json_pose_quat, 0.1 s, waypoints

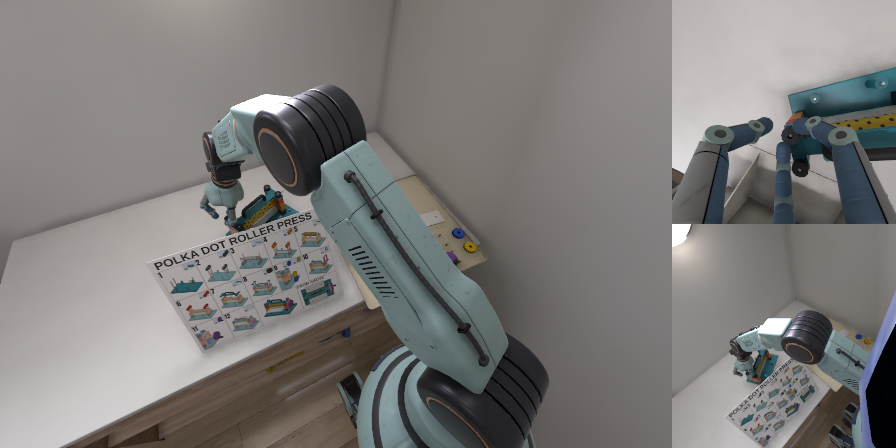R 596 270 128, 12 30 -95, -31 -89 -33, 27, tips 0 -23 147, 18 10 147, -19 10 147. Base. Head -26 54. Camera 37 178 732, 52 -25 -81, -44 -90 0
{"arm": {"position": [0.596, 0.270, 0.128], "rotation": [0.161, -0.973, 0.163, -0.036], "gripper": 0.027, "thumb": [0.000, -0.023, 0.147], "index": [0.018, 0.010, 0.147], "middle": [-0.019, 0.010, 0.147]}, "base": [0.000, 0.000, 0.000], "head": [-0.452, 0.948]}

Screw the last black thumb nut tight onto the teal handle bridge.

{"arm": {"position": [0.596, 0.270, 0.132], "rotation": [0.159, -0.978, 0.130, -0.042], "gripper": 0.028, "middle": [-0.018, 0.010, 0.147]}, "head": [-0.453, 0.942]}
